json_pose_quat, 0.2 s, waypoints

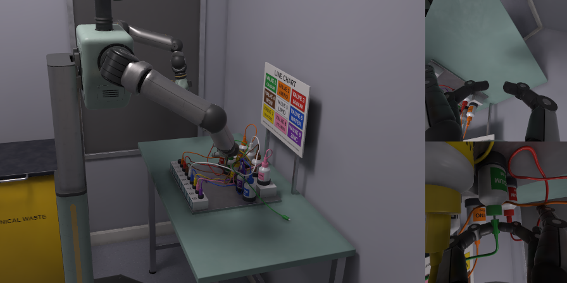R 593 38 122, 40 77 -51, -89 46 0, 6, tips 0 -14 130, 23 77 145, 0 10 133, -23 77 146. L 494 441 218, 13 -15 -98, 72 70 -1, 22, tips 0 21 129, 23 -102 129, 0 -19 131, -23 -100 131. Base. Camera -143 -1787 993, 31 87 -39, 95 -32 3
{"right": {"position": [0.593, 0.038, 0.122], "rotation": [0.425, -0.452, 0.741, 0.258], "gripper": 0.006, "thumb": [0.000, -0.014, 0.130], "index": [0.023, 0.077, 0.145], "middle": [0.000, 0.010, 0.133], "ring": [-0.023, 0.077, 0.146]}, "left": {"position": [0.494, 0.441, 0.218], "rotation": [0.089, 0.386, 0.917, -0.043], "gripper": 0.022, "thumb": [0.000, 0.021, 0.129], "index": [0.023, -0.102, 0.129], "middle": [0.000, -0.019, 0.131], "ring": [-0.023, -0.100, 0.131]}, "base": [0.000, 0.000, 0.000]}

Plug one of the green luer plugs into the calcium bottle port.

{"right": {"position": [0.590, 0.031, 0.117], "rotation": [0.419, -0.452, 0.745, 0.255], "gripper": 0.000, "thumb": [0.000, 0.005, 0.117], "middle": [0.000, -0.018, 0.110]}, "left": {"position": [0.493, 0.440, 0.218], "index": [0.023, -0.102, 0.130], "ring": [-0.023, -0.103, 0.129]}}
